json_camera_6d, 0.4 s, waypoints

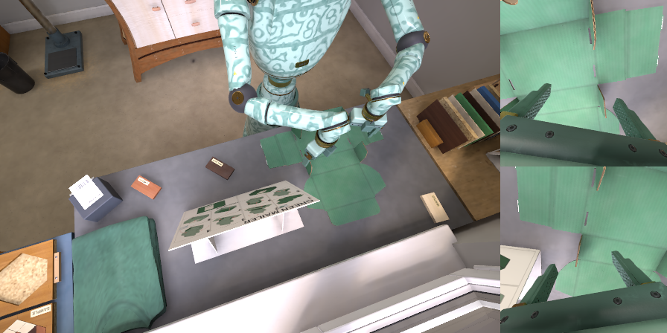R 241 -42 834, 0 38 93, 78 -58 24, 90. L 410 -133 870, 0 37 93, 99 12 -5, 104. Base. Camera 872, 0 -37 -93
{"right": {"position": [0.241, -0.042, 0.834], "rotation": [-0.627, -0.721, 0.294, 0.779, -0.582, 0.235], "gripper": 0.090}, "left": {"position": [0.410, -0.133, 0.870], "rotation": [0.126, -0.920, 0.371, 0.992, 0.117, -0.045], "gripper": 0.104}, "base": [0.000, 0.000, 0.000]}

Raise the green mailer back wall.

{"right": {"position": [0.238, -0.036, 0.832], "rotation": [-0.929, -0.343, 0.141, 0.371, -0.863, 0.343], "gripper": 0.090}, "left": {"position": [0.372, -0.182, 0.888], "rotation": [0.588, -0.752, 0.299, 0.809, 0.550, -0.208], "gripper": 0.104}, "base": [0.000, 0.000, 0.000]}
